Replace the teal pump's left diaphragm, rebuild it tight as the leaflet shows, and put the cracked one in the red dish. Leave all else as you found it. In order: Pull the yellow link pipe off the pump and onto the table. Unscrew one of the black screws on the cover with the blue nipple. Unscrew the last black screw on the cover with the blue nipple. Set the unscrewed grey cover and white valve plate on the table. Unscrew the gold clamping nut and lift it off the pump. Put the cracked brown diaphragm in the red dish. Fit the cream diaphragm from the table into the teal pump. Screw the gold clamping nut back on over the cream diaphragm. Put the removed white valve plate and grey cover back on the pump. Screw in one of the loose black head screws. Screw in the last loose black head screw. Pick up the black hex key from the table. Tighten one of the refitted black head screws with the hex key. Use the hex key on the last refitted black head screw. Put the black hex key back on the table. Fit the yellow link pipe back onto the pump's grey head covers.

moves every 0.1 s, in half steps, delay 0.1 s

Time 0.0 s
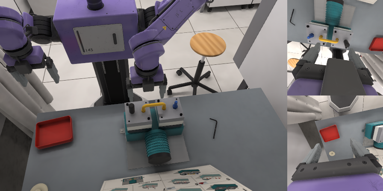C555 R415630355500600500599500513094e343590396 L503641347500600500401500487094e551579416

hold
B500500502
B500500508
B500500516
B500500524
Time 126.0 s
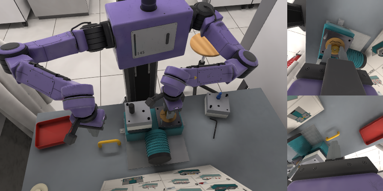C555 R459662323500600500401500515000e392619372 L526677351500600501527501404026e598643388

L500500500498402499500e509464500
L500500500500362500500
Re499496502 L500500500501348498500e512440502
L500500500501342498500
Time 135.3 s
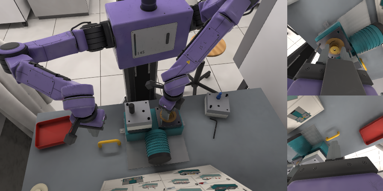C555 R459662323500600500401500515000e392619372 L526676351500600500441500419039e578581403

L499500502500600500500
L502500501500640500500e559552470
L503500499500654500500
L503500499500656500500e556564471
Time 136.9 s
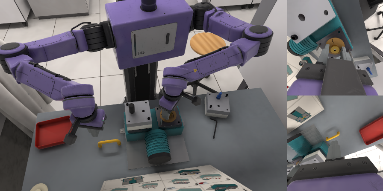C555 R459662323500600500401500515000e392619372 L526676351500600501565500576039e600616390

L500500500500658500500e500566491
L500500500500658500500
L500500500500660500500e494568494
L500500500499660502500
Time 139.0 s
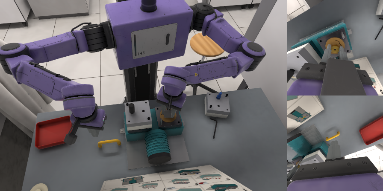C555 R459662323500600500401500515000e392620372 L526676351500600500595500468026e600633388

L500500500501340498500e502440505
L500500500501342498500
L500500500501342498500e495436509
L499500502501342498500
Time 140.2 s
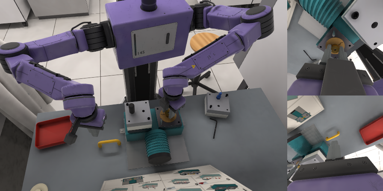C555 R459662323500600500401500515000e392619372 L526676351500600500429500570026e595601394

L498500499500340500500e459440521
L498500499500340500500
L499500497500340500500e450442525
L499500497501342498500
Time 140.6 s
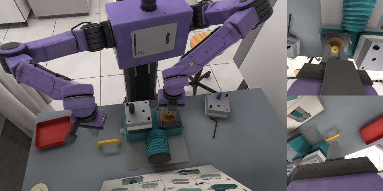C555 R459662323500600500401500515000e392619372 L526676351500600500401500488026e589591398

L501500498500350500500e442448528
L501500498500390500500
L501500498500438500513
hold
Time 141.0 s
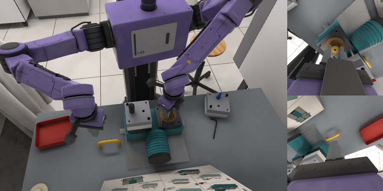C555 R459662323500600500401500515000e392619372 L526676351499600500437500423026e580582402

hold
hold
hold
hold
L500500500500550500500e520518488
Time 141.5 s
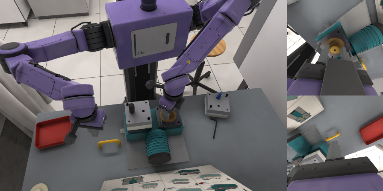C555 R459662323500600500401500515000e392619372 L526676351499600500441500419039e579581403

L500500500500600500500
L500500500500640500500e556552471
L500500500500654500500
L500500500500658500500e556564471
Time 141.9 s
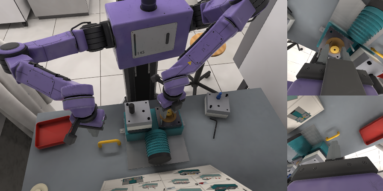C555 R459662323500600500401500515000e392619372 L526676351500600501408500460039e584585400

L500500500499658502500
L500500500499658502500e547568475
L503502499499658502500
L503502499498658499500e535568478
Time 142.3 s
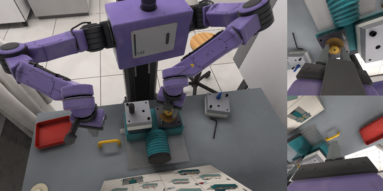C555 R459662323500600500401500515000e392619372 L525676351499600501411499547039e592595396

L501500498498658499500
L500500500498658499500e526568482
L500500500499658502500
L500500500500658500500e519570485
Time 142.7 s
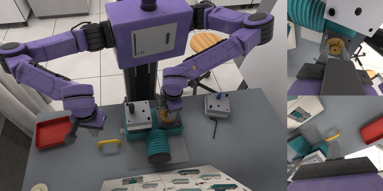C555 R459662323500600500401500515000e392619372 L526676351500600500481500598039e597606392

L500500500500658500500
L500500500500660500500e509570487
L500500500500660500500
L500502500499660502500e505566491
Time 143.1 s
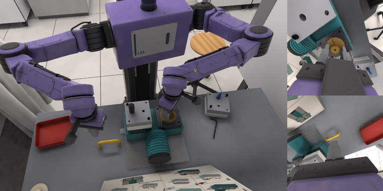C555 R459662323500600500401500515000e392619372 L526676351500600501565500576039e600617390

L500502500499658502500e506568494
L500500500499658502500
L500500500500658500500e497564494
L500500500500658500500
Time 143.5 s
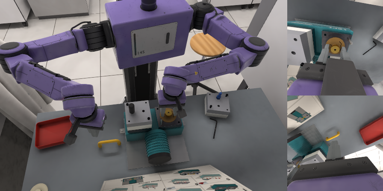C555 R459662323500600500401500515000e392619372 L526676351499600501600501497039e601628389

L500502500500660500500e490568497
L500500500499660502500
L502500501499650502500e488564501
L502500501499608502500
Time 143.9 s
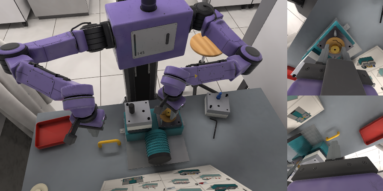C555 R459662323500600500401500515000e392619372 L526676351500600501560501420039e599638388

L500500500500560500460
hold
hold
hold
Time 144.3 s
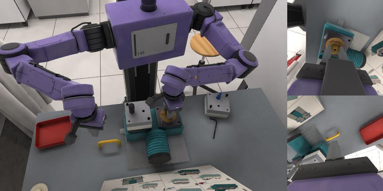C555 R459662323500600500401500515000e392619372 L526676351500600501527501404026e598643388

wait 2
L500500500498450499500e504484500
L500500500500400500500
L500500500500360500500e515444501
L500500500501348498500
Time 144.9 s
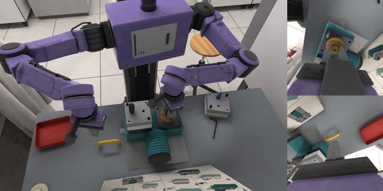C555 R459662323500600500401500515000e392619372 L526676351500600501547501412026e598641388

L500500500501342498500e508434502
L500500500501342498500
L500500500500340500500e506440506
L500500500500342500500
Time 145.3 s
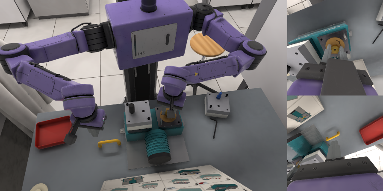C555 R459662323500600500401500515000e392620372 L526676351500600500598500479026e600630389

L500500500501342498500e499440506
L500500500501340498500
L500500500501340498500e493436510
L500500500501340498500
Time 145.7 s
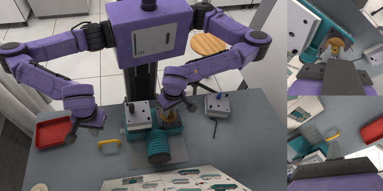C555 R459662323500600500401500515000e392619372 L526676351500600500578500563025e600620390

L500500500501342498500e484436512
L500500500503342499500
L498500499502340501500e479438514
L498500499502340501500
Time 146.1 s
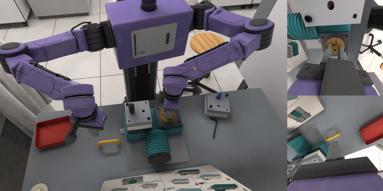C555 R459662323500600500401500515000e392619372 L526676351500600500499500600025e598609392

L498500499500340500500e473436517
L498498499501340498500
L498498499503340499500e464438521
L498498499500342500500
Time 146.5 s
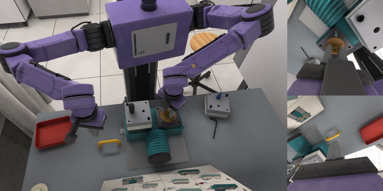C555 R459662323500600500401500515000e392619372 L526676351500600500421500562025e594598395

L498496499500342500500e456440527
L501496498500342500500
L500496500500340500500e445442530
L501496498500348500500
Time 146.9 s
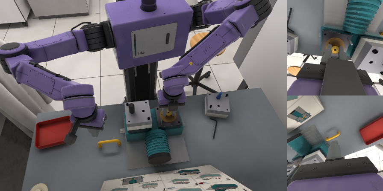C555 R459662323500600500401500515000e392619372 L526676351500600500403500477025e587588399

L501496498500390500500
hold
hold
L500500500500494500500
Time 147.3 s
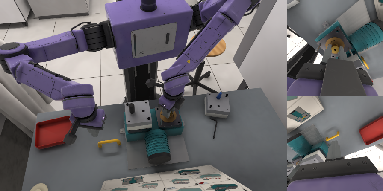C555 R459662323500600500401500515000e392619372 L526675351500600500439500421025e579581403

hold
hold
hold
L500496500
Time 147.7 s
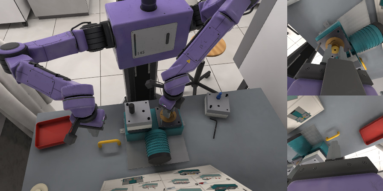C555 R459662323500600500401500515000e392619372 L526675351500600501441500419025e579581403

R502498501 L503492499
R505488503 L509480496
R515478506500500500540 L521470491e520496509
R542464518500500500540 L546466477e534500509
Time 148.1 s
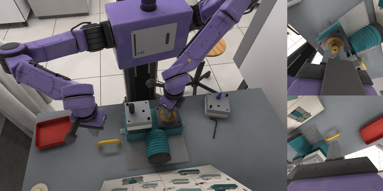C555 R459661323500600500401500515000e392619372 L526673351500600500441500419025e579580403

R573458530500500500538 L573468464e547506509
R604454542 L599476451e555514507
R623456550 L615480441e559520504
R632458555 L623484436e555524502
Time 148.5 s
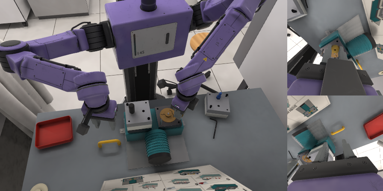C555 R471655328500600500401500515044e397613369 L538668345499600501441500419025e586581405

R634462558 L625484435e552526501
R636472559 L625484435e547528498
R636486559 L624484437e543530496
R634512558 L627484436e536532492
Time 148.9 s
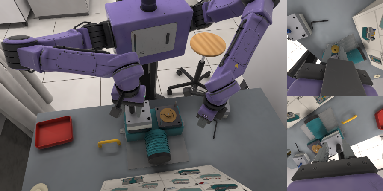C555 R493649337500600500401500515044e411603361 L558666334499600501441500419025e595585405

R631538556 L625486435e531536489
R626556554 L623486436e523538483
R617566549 L616486440e518540480
R598560541 L597488450
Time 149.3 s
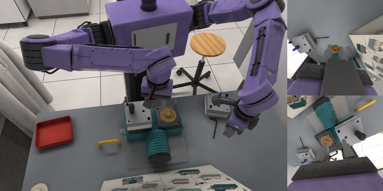C555 R514654346499600500401499515044e428598355 L578663324499600501441500419025e600591403

R574546531 L572490463
R544528519e541512488 L541494479
hold
hold
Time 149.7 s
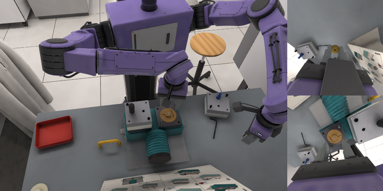C555 R525662351499600500401499515044e441598352 L590662318499600501441500419025e601596401

L500498500
R502500501
hold
hold
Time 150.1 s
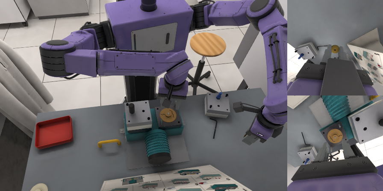C555 R526662351500600500401500515044e442599351 L590662318500600500441500419025e601596400

hold
hold
R500508500
R500520500
R500538500
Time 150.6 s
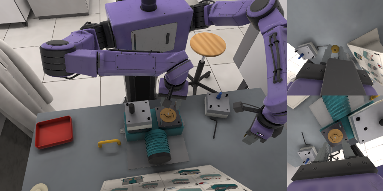C555 R526662351500600500401500515044e442599351 L590662318500600500441500419025e601596400

R500552500
R500560500
R499564502e501534485
R499556502
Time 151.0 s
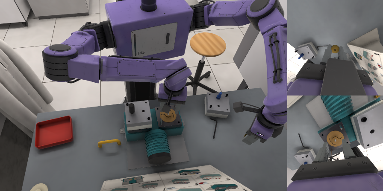C555 R526671351500600500401500515044e443602350 L590662318500600500441500419025e601596400

R499548502
R500532500
R500520500
R500510500
